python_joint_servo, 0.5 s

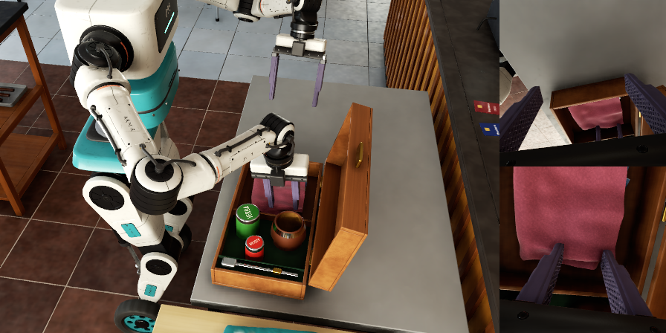R joints 68 56 -83 107 74 -74 -33, 454 -237 47, 11 11 -99, 99 -10 9, 50. L joints 59 25 -49 96 -103 100 139, 460 50 160, -6 -37 -93, 98 -18 0, 110. Torso joints 388. Base. Camera 451 -1074 973, -7 72 -69, 99 10 0
right.servo_j([1.186, 0.976, -1.441, 1.874, 1.295, -1.300, -0.574])
right.gripper.move(0.050)
left.servo_j([1.026, 0.429, -0.853, 1.681, -1.792, 1.752, 2.429])
left.gripper.move(0.110)
torso.move(0.388)
base.move(0.000, 0.000, 0.000)

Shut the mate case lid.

right.servo_j([1.176, 0.975, -1.444, 1.872, 1.284, -1.288, -0.574])
left.servo_j([1.021, 0.446, -0.839, 1.666, -1.774, 1.749, 2.400])
